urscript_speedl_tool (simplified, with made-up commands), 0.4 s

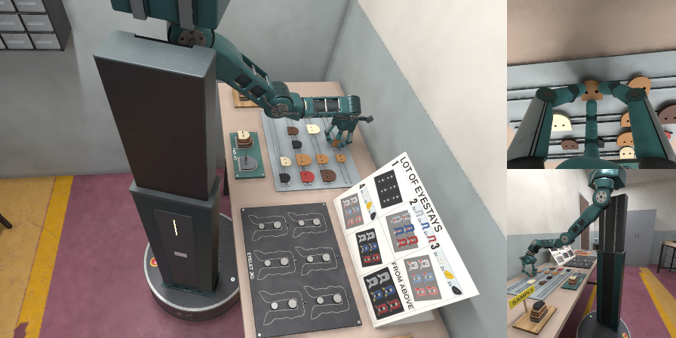R 423 953 886, 0 100 -1, -46 0 -89, 24, tips 0 -19 152, 18 11 153, -18 11 153. Base. Camera 979, 8 80 60, 100 -10 0

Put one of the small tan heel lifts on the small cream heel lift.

speedl(in_tool([-0.019, 0.010, -0.031, 0.00, 0.00, 0.00]), a=5)
rq_move(238)
set_thumb([0.000, 0.000, 0.000])
set_index([0.000, 0.000, 0.000])
set_middle([0.000, 0.000, 0.000])
set_base([0.000, 0.000, 0.000])
